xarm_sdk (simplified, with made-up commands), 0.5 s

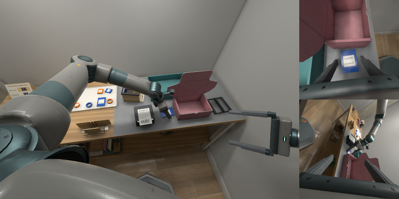R 474 -226 240, 17 84 -52, 60 33 73, 128. L 600 81 25, 22 -32 -92, -82 -57 0, 92. Base. Head 21 51. Camera 126 26 734, 58 23 -78, 36 -93 0
right.set_servo_cartesian([474.4, -226.3, 240.0, 125.5, -26.3, 151.0])
right.set_gripper_position(850)
left.set_servo_cartesian([599.7, 81.2, 24.6, 180.0, -22.9, -55.0])
left.set_gripper_position(612)
base.move(0.0, 0.0, 0.0)
head.move(21.1, 51.3)

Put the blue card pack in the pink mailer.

right.set_servo_cartesian([474.2, -226.2, 240.1, 125.5, -26.3, 151.0])
left.set_servo_cartesian([600.8, 80.7, 19.1, 180.2, -22.9, -54.6])
left.set_gripper_position(406)
head.move(21.0, 51.4)
